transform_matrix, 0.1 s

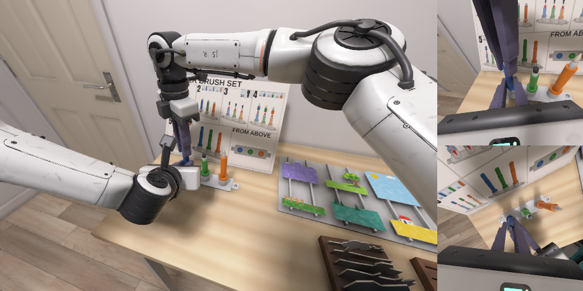R 537 5 966, -1 0 -100, -90 -44 0, 19. L 531 6 911, 81 -22 -54, -25 -97 1, 18. Base. Head -12 38. Camera 154 -18 1271, 77 -16 -62, -21 -98 0
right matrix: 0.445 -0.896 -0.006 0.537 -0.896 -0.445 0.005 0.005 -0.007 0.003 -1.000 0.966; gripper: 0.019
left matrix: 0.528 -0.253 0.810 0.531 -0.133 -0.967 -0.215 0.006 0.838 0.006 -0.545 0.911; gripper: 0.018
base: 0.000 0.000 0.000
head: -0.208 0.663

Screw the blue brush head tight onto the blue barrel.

right matrix: -0.055 -0.999 -0.003 0.538 -0.998 0.055 0.006 0.006 -0.006 0.004 -1.000 0.966; gripper: 0.013
left matrix: 0.528 -0.246 0.813 0.532 -0.132 -0.969 -0.208 0.007 0.839 0.002 -0.544 0.911; gripper: 0.014
